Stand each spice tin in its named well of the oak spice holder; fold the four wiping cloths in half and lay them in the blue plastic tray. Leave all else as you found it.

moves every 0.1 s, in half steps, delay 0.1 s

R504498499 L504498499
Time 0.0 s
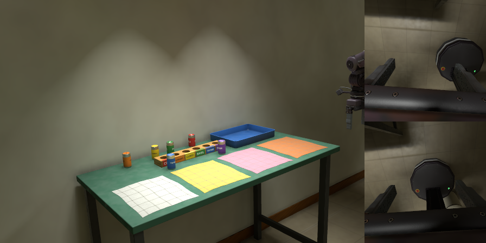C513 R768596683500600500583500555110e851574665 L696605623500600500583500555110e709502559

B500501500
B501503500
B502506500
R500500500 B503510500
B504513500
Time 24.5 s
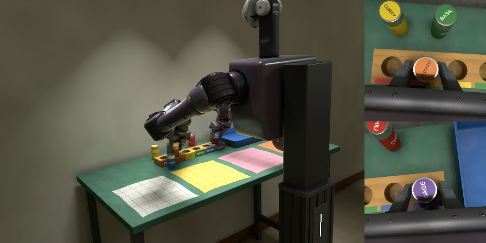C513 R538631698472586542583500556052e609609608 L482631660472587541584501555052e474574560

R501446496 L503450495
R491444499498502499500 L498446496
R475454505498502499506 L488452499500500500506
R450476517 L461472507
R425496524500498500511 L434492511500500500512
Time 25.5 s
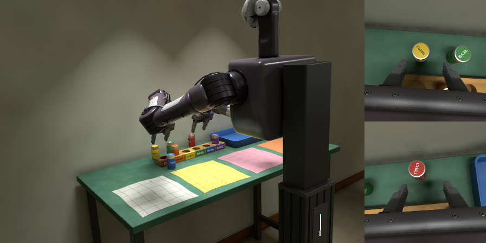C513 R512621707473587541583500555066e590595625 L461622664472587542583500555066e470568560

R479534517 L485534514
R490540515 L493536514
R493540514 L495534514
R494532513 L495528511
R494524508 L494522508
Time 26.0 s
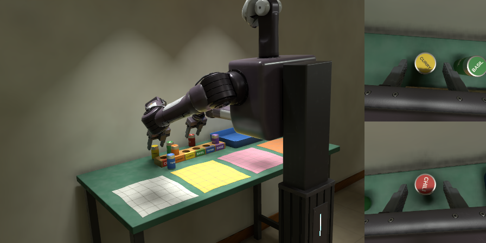C513 R506632713473587541583500555066e587591627 L456632669472587542583500556066e473569563

R498516503 L498514503
R499510502 L500508500
hold
L503500499
hold
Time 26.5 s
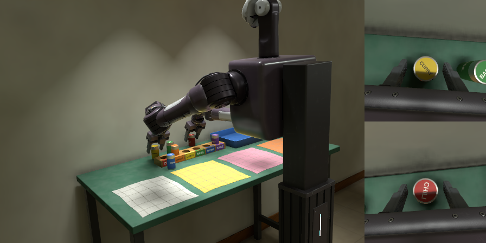C513 R505635714472587541583500555066e586590627 L455635670472586542583500555066e474570563

hold
hold
hold
R504498498
R506498499
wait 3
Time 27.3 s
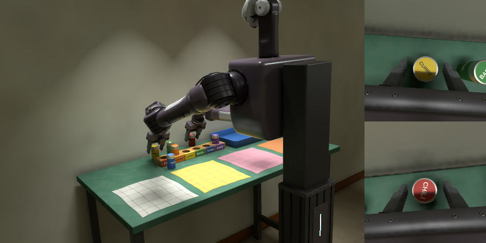C513 R505635714473587541583500555066e586590627 L456635670472586542583500555066e474570564

R501498498500500500495 L502496497500500500495
hold
R502498497500500500495 L501498498500500500495
Le502490508
L503498499502500501495
R503498499500500500495
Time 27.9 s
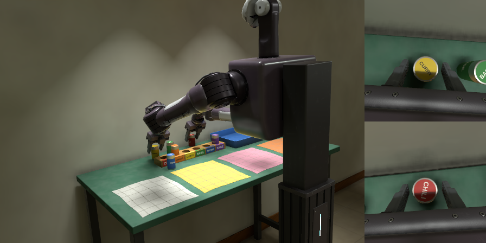C513 R505635714473587541583500555061e586590627 L455635670472586542583500556061e473569564

L502498497500500500495
L502498497
L502498497500500500495
L502498497500500500495
R502496497502500501495 L502498497500500500495
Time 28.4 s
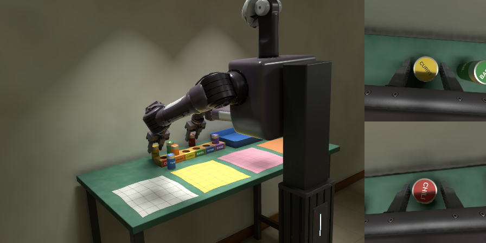C513 R505635714473587541583500555056e586590628 L455635670472586542583500556051e473569563

L503498499500500500495
R504498498500500500495 L503498499500500500495
L503498499500500500495
R503498499500500500495 L502498497500500500495
L502498497500500500495
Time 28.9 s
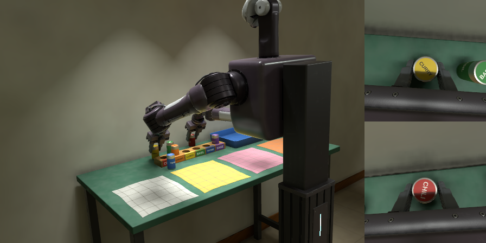C513 R505635714473587541583500555041e586590627 L456635670472586542583500555039e473569564

R502498497500500500495 L502496497500500500495
hold
L501498498500500500495
L501498498500500500504
R503498499500500500495
R503498499500500500504
hold
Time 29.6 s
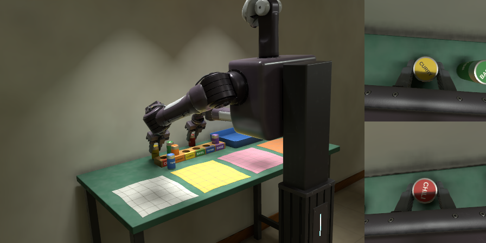C513 R505635714473587541583500555039e586590628 L455635670472586542583500555039e473569564

hold
L503486499
L502472497
L502452497
L502436497
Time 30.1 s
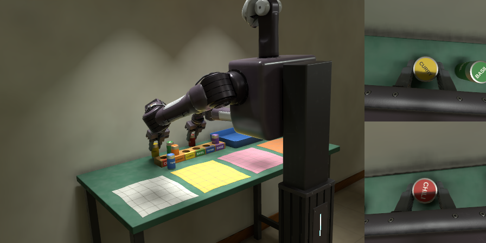C513 R505635714473587541583500555039e586590628 L455630670472586542583500555039e473567563

L503426499
L506424499
L516432498500502500500
L530444499500506500500
L556468499500514500500
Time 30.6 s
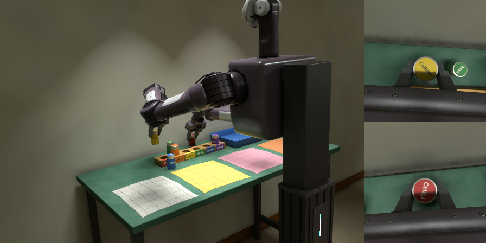C513 R505635714473587542583500555039e586590628 L459611670473586543584500554039e471562565

L579486498500518500500
L592498497500520500500e509506508
L593498498500522500500
L592498500500524500500
L592500497500522500500
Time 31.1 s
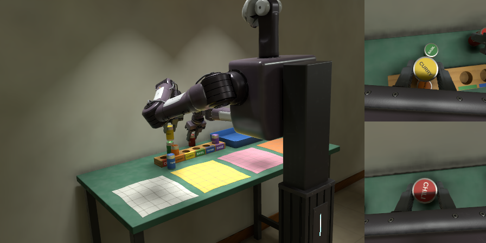C513 R505635714473587541583500555039e586590628 L482610670482586547593500536039e473564567

L584506497500520500500
L569512498500516500500
L544522499500510500500
L518534498500504500500
L507540497500502500500
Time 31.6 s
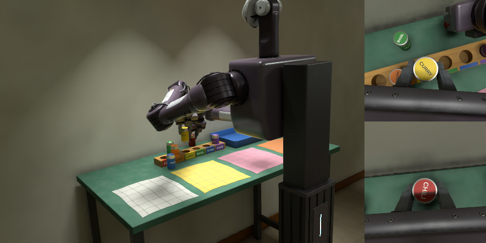C513 R505635714473587541583500555039e586590628 L497615670488586549597500524039e477569568

L501540498
L499536497
L499528497
L501518498
L501508498
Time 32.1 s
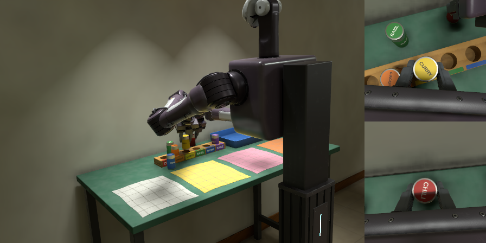C513 R505635714473587541583500555039e586590628 L497624670488586549597500524039e477572566

hold
hold
L502498497
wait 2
L501502498
L501506498
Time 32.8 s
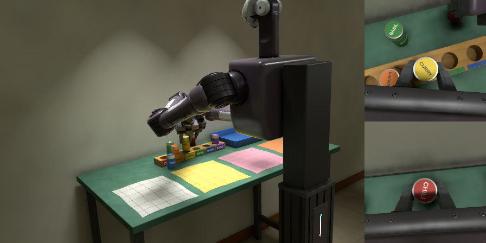C513 R505635714473587542583500555039e586590628 L497625670488586549597500524039e477572565

L502508497
L502508497
L501508498
L499510497
L502510497
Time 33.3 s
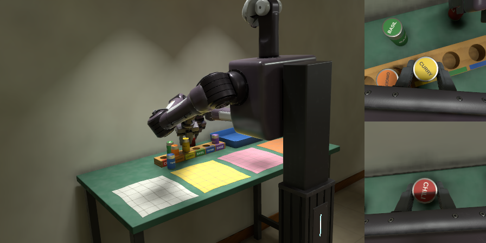C513 R505635714473587541583500555039e586590628 L497628670488586549597500524039e477574565

L501508498
L501508498
L502508497
L502510497
L501510498
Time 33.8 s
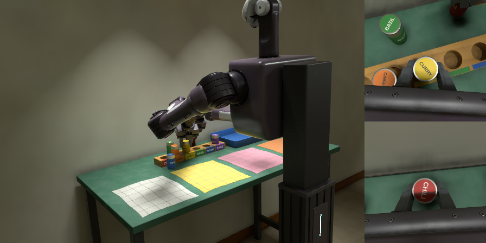C513 R505635714473587541583500555039e586590628 L497632670488586549597500524039e477575564

L501510498498500499500
L502508497
L502508497
L502506497
L501508498
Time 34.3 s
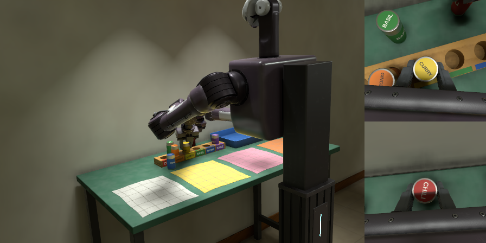C513 R505635714473587541583500555039e586590628 L497633670488586549597500524039e478575564

L501498498500500500500
hold
hold
hold
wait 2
L502498497500500500513
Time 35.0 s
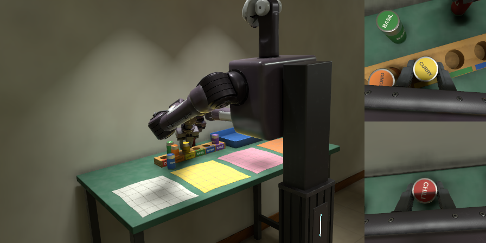C513 R505635714473587541583500555039e586590628 L497633670488586549597500524039e478575564

hold
hold
hold
hold
hold
L501490498
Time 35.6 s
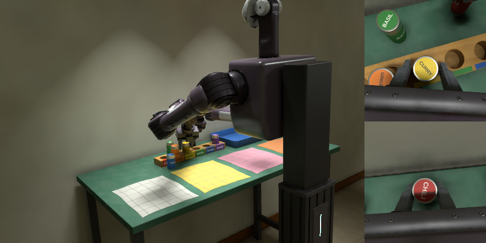C513 R505635714473587541583500555039e586590628 L497633669488586549597500524052e478575564

L501478498
L501460496
L500448493
L498444492499502502500
L494448484497504501500
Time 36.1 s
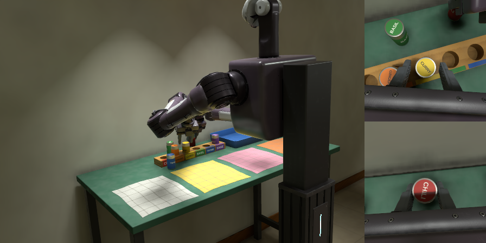C513 R505635714473587542583500555039e586590628 L497622669488586549597500523052e477572565

L483462462494508501500
L468476440492514504500e466484468
L460488427491518506500e452468453
L456492422491518506500e445450446
L456494422488518507500e446440444
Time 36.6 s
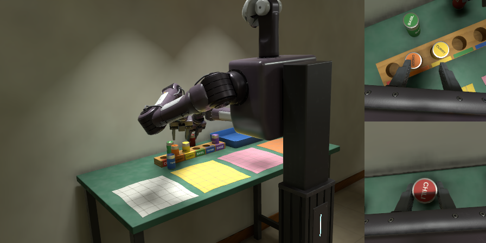C513 R505635714473587542583500555039e586590628 L488616653491589545599505510052e466565555

L457494420488520507500e455438445
L456494422489520505500e461438440
L456494422489518505500e468440440
L457494420489518505500e479458442
L459494421489518505500e486478439
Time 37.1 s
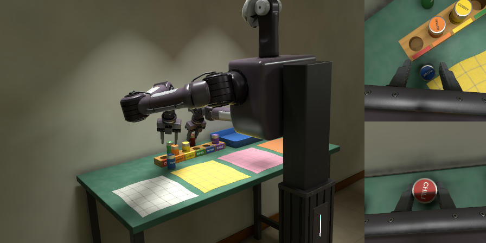C513 R505635714473587542583500555039e586590628 L475615631493593537599511491052e456549536

L458494423488518507500
L458494423488520507500e492476441
L458494423489520505500e494470441
L458492423489518505500
L456492422488518507500
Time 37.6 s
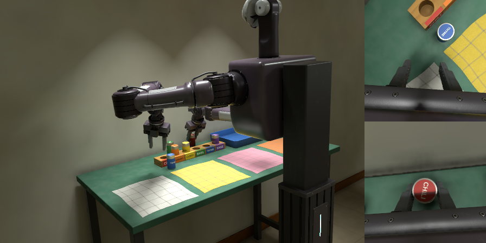C513 R505635714473587542583500555039e586590628 L463614610494596529595514472052e454543518

L458492423490518508500
L458492423490518508500
L459492421489518505500
L456494422489518505500
L456494422488518507500
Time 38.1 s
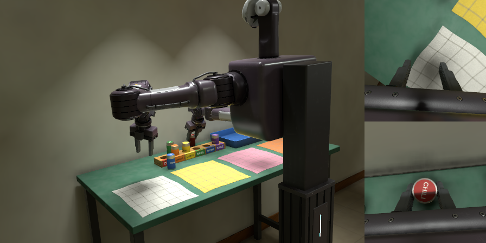C513 R505635714473587541583500555039e586590628 L449612586492598520587516453052e457541501

L458492426490518508500
L464492432491518506500
L474494449492512504500
L484496467496508502500
L493498486
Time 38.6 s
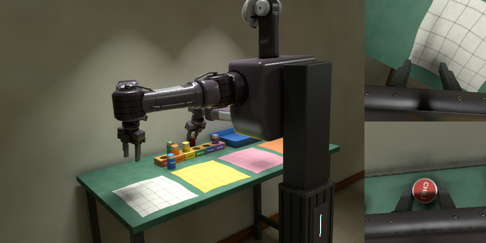C513 R505635714473587541583500555039e586590628 L441611573491598515580516442052e461540491

L501498496499500502500
L503498499
hold
hold
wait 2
L504498501
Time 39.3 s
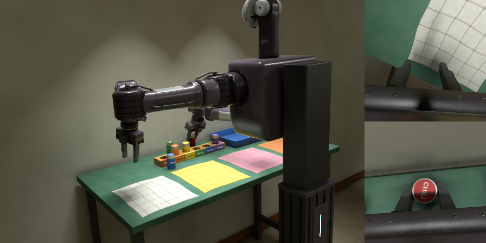C513 R505635714473587542583500555039e586590628 L441611572490599514580516442052e461540490

hold
hold
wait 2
Re508488517
Re515484527
Re515484527
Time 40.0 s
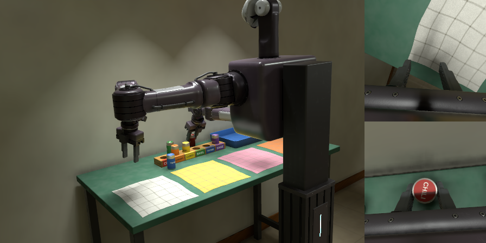C513 R505635714473587542583499555039e588589630 L441611572490599514580516442052e461539491

Re513482528
Re510478528
R504494498e506480523
R504484498
R504464498
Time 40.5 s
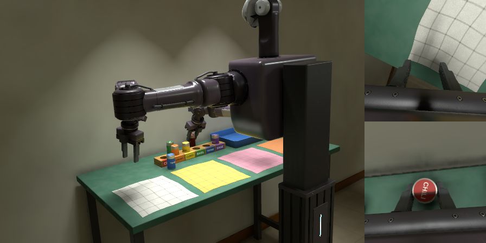C513 R505635714473587542583499555039e592586636 L441611572490599514580516442052e461539491

R505444496
R506430495
R504422493
R501426488
R495438479500498500500
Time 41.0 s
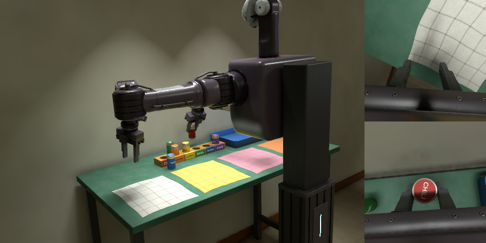C513 R506616712473587541583500555039e590585636 L441611572490599514580516442052e461539491

R483454464500494500500
R469476443500492500500
R458494426500490500500
R455500421500488500500
R456498422500488500500
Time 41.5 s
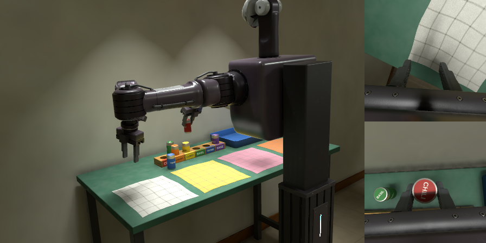C513 R496610696470587539579499562039e586587630 L441611572490599514580516442052e461539491

R455498421500488500500
R456500422500490500500
R456498422499490502500
R456498419499488502500
R456498419500488500500e476490486
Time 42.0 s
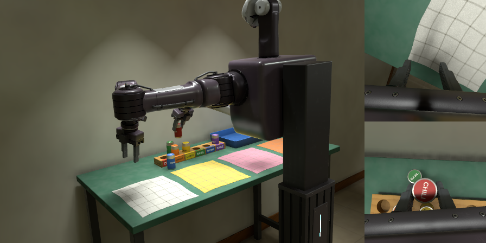C513 R484610677466587536572500569039e581589623 L441611572490599514580516442052e461539491

R455498421500488500500
R455498424499488502500
R458500426499488502500
R462504431500490500500
R473514448500492500500
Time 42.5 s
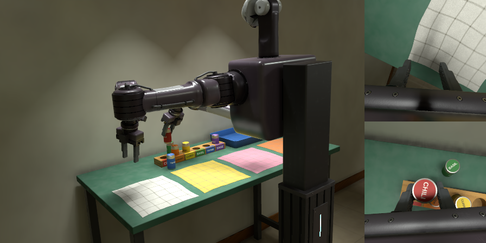C513 R471611656462587532564500577039e575587618 L441611572490599514580516442052e461539491

R486528471
R498538489
R504540498
R504538501
R503532499
